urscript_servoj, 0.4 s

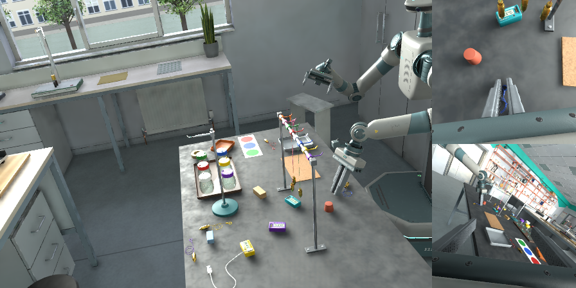R joints 29 24 -17 121 -92 59 -52, 566 -15 202, 25 97 -7, 90 -20 39, 128. L joints 92 86 -104 97 71 -60 46, 558 686 16, 37 20 -91, 47 -88 0, 13. Torso joints 613. Base. Camera 727 1930 932, 20 -86 -46, -98 -14 -15
servoj([0.5049, 0.4219, -0.2979, 2.1051, -1.6118, 1.0360, -0.9096]) # right
rq_move(0) # right
servoj([1.6061, 1.5048, -1.8140, 1.6958, 1.2322, -1.0395, 0.7996]) # left
rq_move(230) # left
set_torso([0.613])
set_base([0.000, 0.000, 0.0000])

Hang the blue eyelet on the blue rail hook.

servoj([1.6402, 1.5188, -1.7756, 1.7193, 1.2478, -1.1114, 0.7828]) # left
rq_move(239) # left
set_base([0.000, 0.000, 0.0002])
